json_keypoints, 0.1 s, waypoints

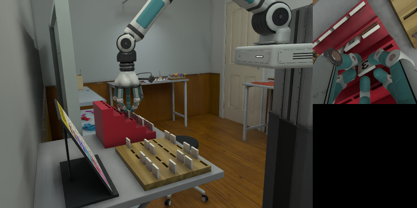R 657 46 110, 2 1 -100, 93 37 2, 30, tips 0 -23 146, 22 -7 147, 13 19 147, -13 19 147, -22 -7 147. Camera 596 967 324, -5 -98 -22, -100 6 -3
{"arm": {"points": [655.4, 44.7, 230.4, 634.3, 36.5, 109.9, 680.4, 54.8, 110.8], "thumb": [0.0, -22.7, 146.5], "index": [21.6, -7.4, 146.9], "middle": [13.4, 18.7, 147.0], "ring": [-13.3, 18.6, 146.9], "little": [-21.9, -6.9, 146.6]}}

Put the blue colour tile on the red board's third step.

{"arm": {"points": [656.0, 54.3, 250.4, 635.0, 46.5, 129.9, 681.0, 64.7, 130.9], "thumb": [0.0, -22.8, 146.5], "index": [21.9, -7.4, 146.9], "middle": [12.9, 17.9, 147.0], "ring": [-13.4, 18.9, 146.9], "little": [-22.7, -7.1, 146.7]}}
